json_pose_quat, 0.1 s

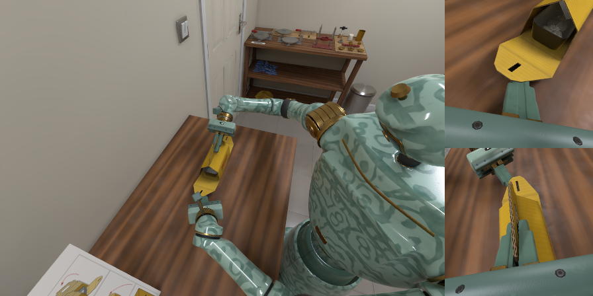R 428 -391 101, 47 74 -48, 85 -53 1, 3. L 514 -231 25, -7 -86 -50, -100 9 -1, 0. Base. Camera 539 160 712, -17 -66 -73, -97 25 -1
{"right": {"position": [0.428, -0.391, 0.101], "rotation": [0.241, -0.751, -0.419, -0.449], "gripper": 0.003}, "left": {"position": [0.514, -0.231, 0.025], "rotation": [0.367, 0.581, -0.641, 0.341], "gripper": 0.000}, "base": [0.000, 0.000, 0.000]}

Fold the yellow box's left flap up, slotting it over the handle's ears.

{"right": {"position": [0.429, -0.392, 0.083], "rotation": [0.242, -0.753, -0.418, -0.446], "gripper": 0.004}, "left": {"position": [0.505, -0.240, 0.041], "rotation": [0.366, 0.582, -0.640, 0.342]}}
